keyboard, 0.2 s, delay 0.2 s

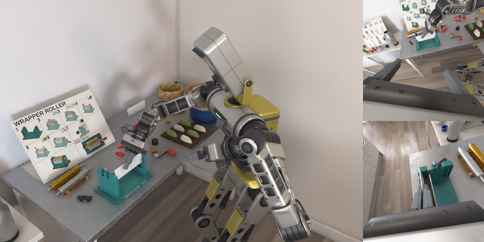R -237 803 993, -42 71 -57, -81 0 59, 2. L 53 622 800, -68 60 42, 71 40 58, 110. Base. Camera 1794, 0 51 86, 100 1 0

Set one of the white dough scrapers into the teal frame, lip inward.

R> f5 x2
